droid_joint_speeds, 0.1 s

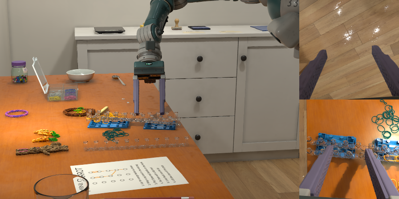R joints 84 67 -113 87 -68 26 -30, 437 -280 39, 50 37 -78, 56 -83 -4, 56. L joints 53 49 -51 80 67 -92 134, 392 299 40, 4 -4 -100, -92 -38 -2, 80. Torso joints 478. Camera 1454 477 396, -78 -58 -25, -60 80 0

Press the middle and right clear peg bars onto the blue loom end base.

[0.00, 0.00, 0.00, 0.00, 0.00, 0.00, 0.00, 0.42, 0.00, 0.00, 0.00, 0.00, 0.00, 0.00, 0.00, 0.00, 0.000]
